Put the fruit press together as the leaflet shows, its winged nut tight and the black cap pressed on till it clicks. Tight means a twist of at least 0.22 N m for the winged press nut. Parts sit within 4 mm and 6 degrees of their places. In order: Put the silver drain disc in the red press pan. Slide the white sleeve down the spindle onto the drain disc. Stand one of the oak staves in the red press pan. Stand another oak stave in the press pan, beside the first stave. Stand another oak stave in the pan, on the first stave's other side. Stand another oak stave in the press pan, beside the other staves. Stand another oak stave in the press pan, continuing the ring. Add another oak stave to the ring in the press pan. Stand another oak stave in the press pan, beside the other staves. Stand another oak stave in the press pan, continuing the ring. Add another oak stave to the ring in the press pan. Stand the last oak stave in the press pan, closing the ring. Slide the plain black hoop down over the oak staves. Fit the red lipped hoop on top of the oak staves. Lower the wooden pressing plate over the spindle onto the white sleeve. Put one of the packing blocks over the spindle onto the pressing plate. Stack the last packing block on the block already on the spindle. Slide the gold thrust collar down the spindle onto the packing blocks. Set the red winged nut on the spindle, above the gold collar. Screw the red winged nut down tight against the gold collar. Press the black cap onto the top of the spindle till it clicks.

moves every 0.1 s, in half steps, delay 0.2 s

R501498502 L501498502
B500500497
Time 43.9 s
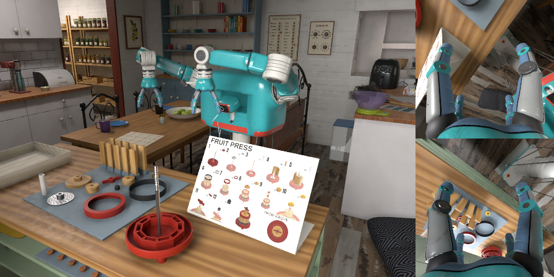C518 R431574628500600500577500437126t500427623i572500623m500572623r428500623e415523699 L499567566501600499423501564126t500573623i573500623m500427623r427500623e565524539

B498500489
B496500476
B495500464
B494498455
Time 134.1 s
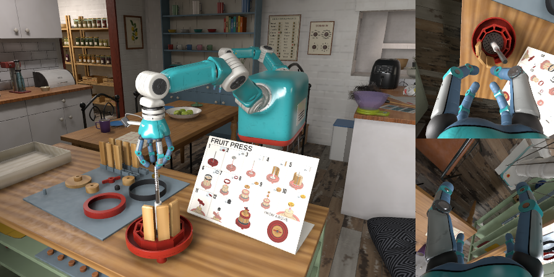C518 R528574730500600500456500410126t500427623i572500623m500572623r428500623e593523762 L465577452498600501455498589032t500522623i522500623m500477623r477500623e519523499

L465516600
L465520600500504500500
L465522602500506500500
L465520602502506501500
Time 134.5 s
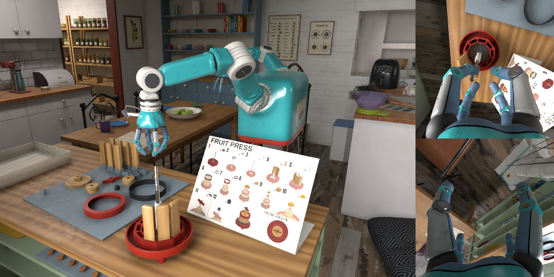C518 R528574730500600500456500410126t500427623i572500623m500572623r428500623e593523762 L458579474498600500458499591032t500522623i522500623m500477623r477500623e525514502

L465520602502504499500
L465520602502504499500
L465520600500506500500
L467522601500506500500
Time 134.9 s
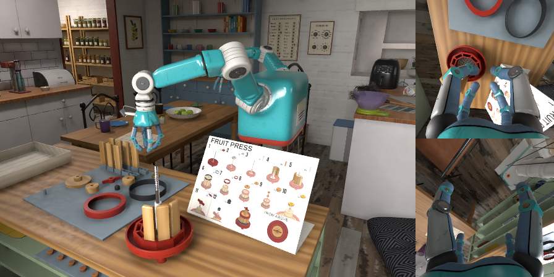C518 R528574730500600500456500410126t500427623i572500623m500572623r428500623e593523762 L450584496499600500461499592032t500522623i522500623m500477623r477500623e522514503

L467522603502504501500
L465520600502504501500
L466520598502504501500
L465520600500504500500
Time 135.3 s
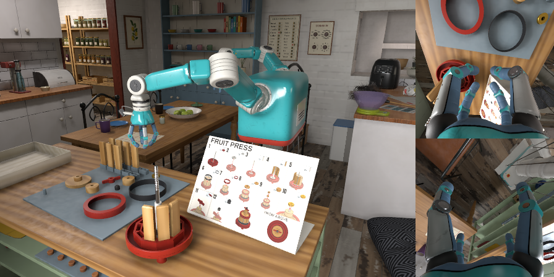C518 R528574730500600500456500410126t500427623i572500623m500572623r428500623e593523762 L442589518499600500465499594032t500523623i522500623m500477623r477500623e514521502

L465520600500506500500
L465520600e426582533
L465520600502504501500e429566546
L467520603500506500500
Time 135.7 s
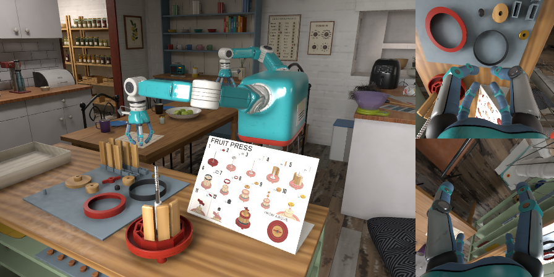C518 R528574730500600500456500410126t500427623i572500623m500572623r428500623e593523762 L435593537500600500468500595032t500523623i522500623m500477623r477500623e499541503

L467520601500506500500
L465520600500504500500
L465522600500504500500
L467520601500506500500
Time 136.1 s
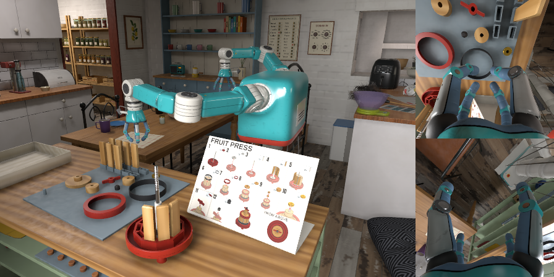C518 R527574730500600500456500410126t500427623i572500623m500572623r428500623e593523762 L427597559500600500472500596032t500523623i522500623m500477623r477500623e484554514

L467520601500506500500
L467522601502506501500
L469524595
L478532569499502502500
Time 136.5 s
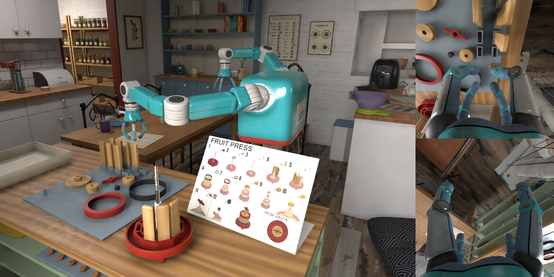C518 R527574730500600500456500410126t500427623i572500623m500572623r428500623e593523762 L418603584501600500476500597032t500523623i522500623m500477623r477500623e472561533

L489540540499502502500
L496530515
hold
hold
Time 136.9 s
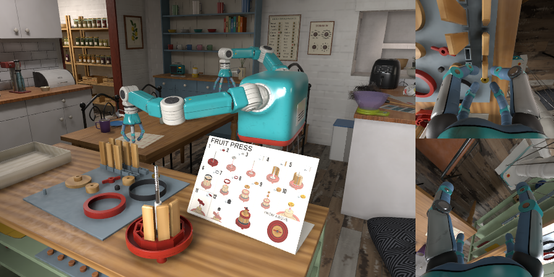C518 R527574730500600500456500410126t500427623i572500623m500572623r428500623e593523762 L414611597500600500478500598032t500523623i522500623m500477623r477500623e467565548

hold
L502498499
hold
hold
